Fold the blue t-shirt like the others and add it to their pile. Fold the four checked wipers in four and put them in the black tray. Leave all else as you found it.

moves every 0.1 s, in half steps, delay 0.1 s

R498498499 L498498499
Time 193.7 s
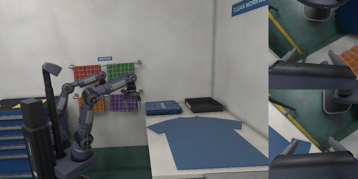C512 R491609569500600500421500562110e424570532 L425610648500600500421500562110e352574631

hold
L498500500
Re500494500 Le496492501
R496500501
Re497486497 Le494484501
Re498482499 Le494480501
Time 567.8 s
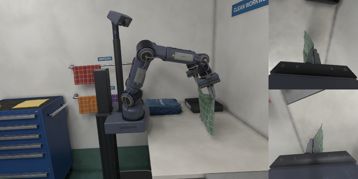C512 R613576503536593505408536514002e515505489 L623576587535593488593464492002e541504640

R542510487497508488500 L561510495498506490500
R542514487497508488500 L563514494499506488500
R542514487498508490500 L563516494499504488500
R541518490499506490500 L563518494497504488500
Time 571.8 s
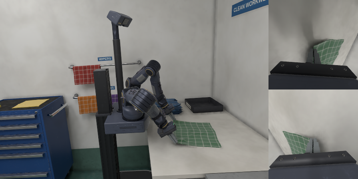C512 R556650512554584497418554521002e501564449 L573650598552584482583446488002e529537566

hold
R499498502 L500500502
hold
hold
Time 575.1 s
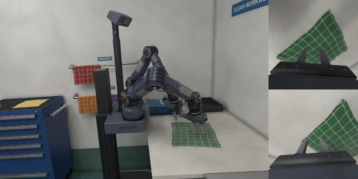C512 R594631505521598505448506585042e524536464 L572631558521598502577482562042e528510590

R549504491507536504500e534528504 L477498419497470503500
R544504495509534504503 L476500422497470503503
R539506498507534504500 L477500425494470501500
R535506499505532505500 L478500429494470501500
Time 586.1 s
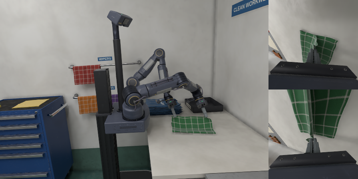C512 R630638577522584451516547587001e572556547 L572638587522584451516547587002e553516647

R506542538491498498500 L505542536491498498500
R503524520493498498500 L502526522493498498500
R499506504 L500508506
L497500497500500500500
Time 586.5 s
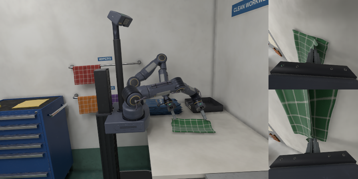C512 R631645583524581446515552584001e570567560 L573645593524580446515552584002e558528661

R497500497502500500500
hold
hold
hold
R500498498
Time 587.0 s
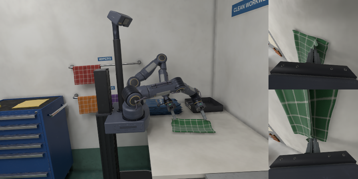C512 R631645583524581446515551584001e570566560 L573645593524581446515552584002e558528661

L497500497
hold
L497498497
hold
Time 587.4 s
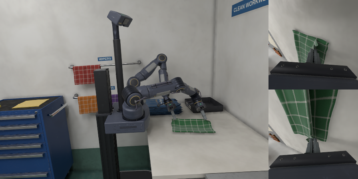C512 R631645583524581446515551584001e570567560 L573645593524581446515552584002e558528661

hold
hold
R499506504498500500500 L500508506
R499516513 L500518516498500500500
R499522519496500501500 L502524522
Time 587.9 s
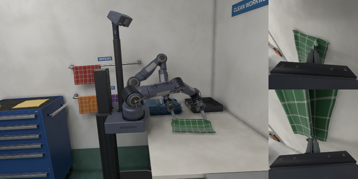C512 R631645583524581446515552584001e570567561 L573645593524581446515552584002e559529661

R499520519 L501520520499500502500
R498512509 L499512511
hold
hold
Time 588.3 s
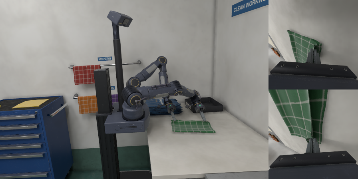C512 R631650587523580445515553583001e568574566 L574650597523580445514553584002e559534667

hold
hold
R497496495500500500510 L499496494500500498510
R496492491500500500522 L498494490500500498522
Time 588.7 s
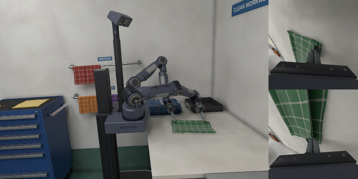C512 R631650587523580445515553583001e568573566 L574650597523580445515553584002e559534667

R497492488 L495492489
R497492488500500500534 L495492489500500500534
R497492488 L497492488
R495492489 L497492488
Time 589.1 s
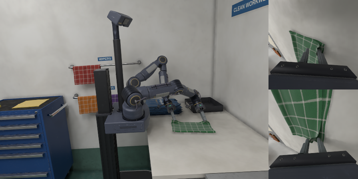C512 R631648585523580445515553583035e569571563 L573648595523580445515553584036e559532664

R496496491
R497490497 L498492499
R496462507 L494462510
R492434517e498470500 L488432518
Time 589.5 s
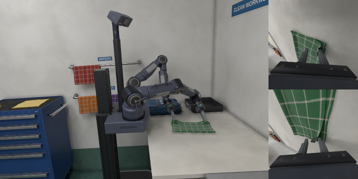C512 R631645585523580445515553583035e569568563 L573644595523580445515553584036e557529665

R489436515502496501500 L487432520502504500500
R493456506503492505503 L494452516504510499500
R499474496507486511500 L503470514510518498500
R501488489510480514500 L509484512515526494503
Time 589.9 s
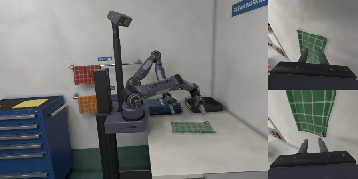C512 R630634587523582448508551585036e569561559 L572633599520582447521550584036e546520671

R501494481512476515500 L517490510517530494500
R502494475512476515500 L521492511517530494504
R505494470513476517500 L530490513517530494500
R504494466513476517500 L534492512517530494500
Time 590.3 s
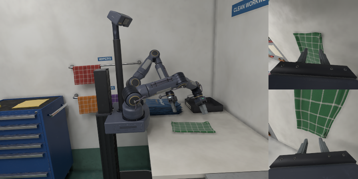C512 R631633583522588458489545589038e571557551 L576632601514587452540539583040e545519671

R505496462512476515500 L540494510517532494500
R504496460512476515504 L541494508515530494500
R504498460513476517500 L545494507514530492503e520520499
R502498458513476517500 L545496507516530492500e523522494
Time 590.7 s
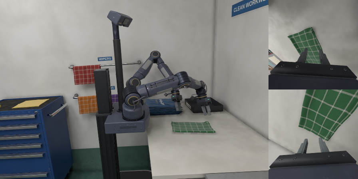C512 R632633574516595472465532588042e572554535 L586630604508592461562526574043e547522672

R500498461512476515500 L547498505517530494500
R500498461512476515500 L549498504517530494500
R499498465512474515500e501514456 L549498504516530492500
R498500469510472514500e501518463 L544500501514532492500
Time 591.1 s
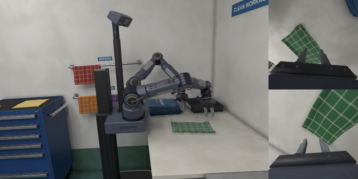C512 R633633567510598481449521583042e572554527 L596630606505595470577516562043e551526670

R495502474509470510500 L544500495511532495500
R494502477510470508500 L543502491510532498500
R496504476510468506500 L545506484508534498500
R496506476509466504500 L546510478508534498500
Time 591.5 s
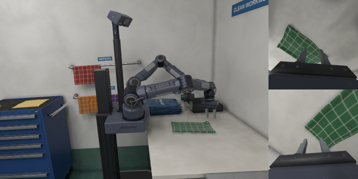C512 R632634561505599491428510568042e571556516 L607631604500598478591509540043e560533665

R494508477509466504500 L549512473508534498500
R494510477510468506500 L549514467508534498500
R493514479510468506500 L550516462506532499500
R491516482510466506500 L552518460506532499500
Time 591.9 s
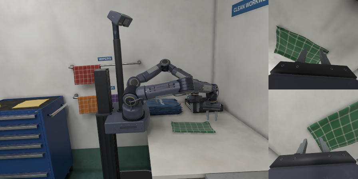C512 R632636556503600500413503548042e570558509 L618635597496599483599507515043e568543655

R491514482509466504500e494528470 L553520455507534496500
R491516482511466503500e497530474 L555522451507534496500
R489518480510468506500e495524479 L557522448508534498500
R488518485510470506500e496526483 L554522453506532499500
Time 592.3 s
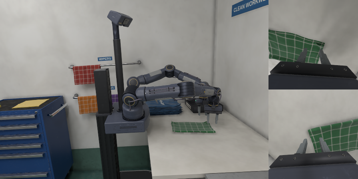C512 R630640552498600507403497525042e569563503 L630639587493599490599506490043e575556638

R492510492505482503500e498520490 L532514471503520497500
Re500506500
R496498501500498500500
hold
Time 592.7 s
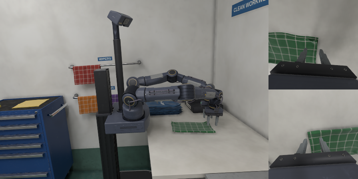C512 R629642551496599509401495516042e568565501 L635641583493599492598505481043e576561631

hold
R500512502 L500514502
R503526503500502500500 L501528504
R503534503 L501536504500498502500
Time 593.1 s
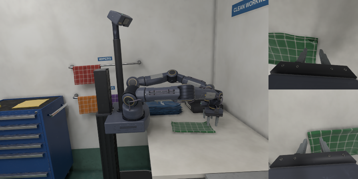C512 R629644551496599510401494516042e569566502 L635644583494599492598505482043e576562630

R503532503500502502500 L501534504
R503534503 L499534502
R503530503 L499532504
R500518502 L499520502
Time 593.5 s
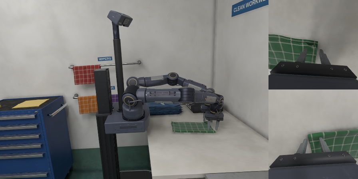C512 R631651551495599510402493518042e570570504 L636651584493599492598506482043e577568629

hold
R498498500
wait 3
L499498502
R497498503
L497498503
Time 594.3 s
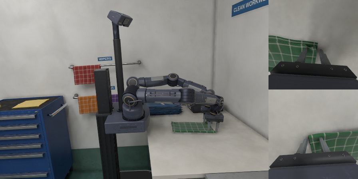C512 R631653551495599510402493518042e570572505 L636653584493599492598506482043e577569628

R499498502
hold
hold
R498500500
R498502500 L498502500
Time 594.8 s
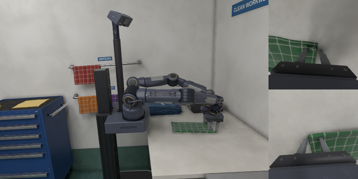C512 R631653552495599510402493517042e570572505 L636653584493599492598506482043e577569629

R496504501 L498504500
R496506501 L496504501
R498506500 L496504501
R498506500 L496506501
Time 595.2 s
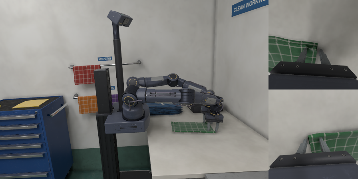C512 R631654552495599510402493518042e570572505 L636654584493599492598506482043e577570628

R499504502 L498506500
R497506503 L498504500
L498506500
hold
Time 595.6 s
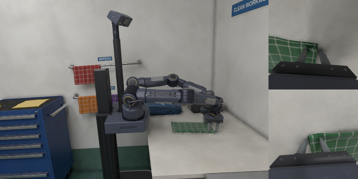C512 R631655552495599510402494518042e570573506 L636655584493599492598506483043e577571628

R496504501500500502493 L496506501500500500494
R492504502 L494506501
R490504502500500502487 L490504502500500502487
R488504503 L488504503
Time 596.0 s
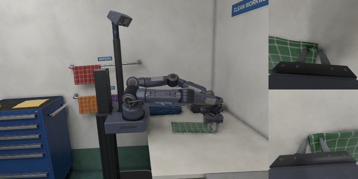C512 R631655552496599510402494518030e570573505 L636655584494600492598505483037e577570629

R486504503500498502493 L488504501500500502493
R485504504 L488504501
R486504503500500502494 L488504501500500500495
R488504503 L490504502
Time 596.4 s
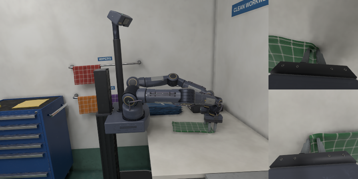C512 R630655552496599510402494517023e570572504 L634655584493599493598506483023e577569629

R490504502500500502494 L490504502500500500493
R490504501 L490504502
R490504501500500500495 L490506502500500500495
R490504501 L490504502
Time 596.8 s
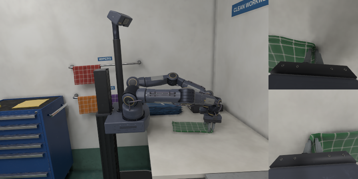C512 R628655553495599510402493517008e570572504 L633655585493599493598506483010e577568631

R492506500 L490504502500500500495
R492506500498500500495 L490504502500500500495
R491504498 L491504504
hold
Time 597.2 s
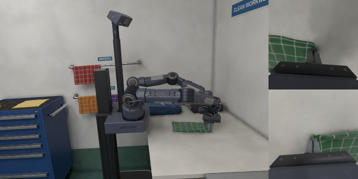C512 R627655553495599510402494517003e570571503 L632655585493599493598506483005e577567632

hold
L494506501500500500490
hold
hold
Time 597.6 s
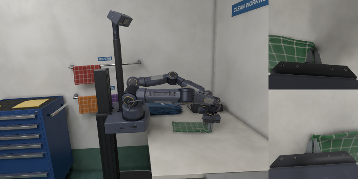C512 R626655553495599509402494517003e569571503 L631655585493599492598505483005e577566632

R496506499 L497506503
hold
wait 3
R493502498 L497502503
R491500498 L497500503500502502500
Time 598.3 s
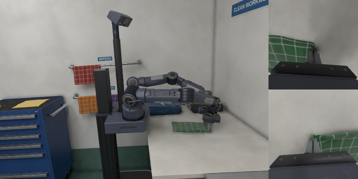C512 R626655553495599509402494517003e569571503 L631655585493599492598506483004e577566632

R493498498 L497498503
R493496498 L499496502
L499496502
R496494499 L499496502
